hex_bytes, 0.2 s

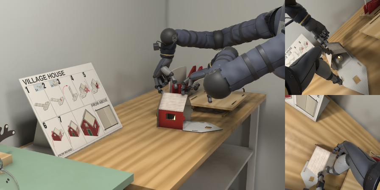R 113 369 1697, 44 85 -28, -72 52 46, 37, tips 15 12 124, 15 83 125, 6 44 74, -10 40 66, -21 39 59. L 224 382 1629, -14 99 7, 82 16 -56, 96, tips 15 13 123, 23 -98 126, 6 -106 125, -9 -41 66, -21 -39 59. Base. Camera 520, 0 23 97, 100 0 0

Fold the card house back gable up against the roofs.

8067EC80B800800800A2F800800800800800800800800800800800800800800800800800800800800800000800800800800800800800800800800800800800800800800800800
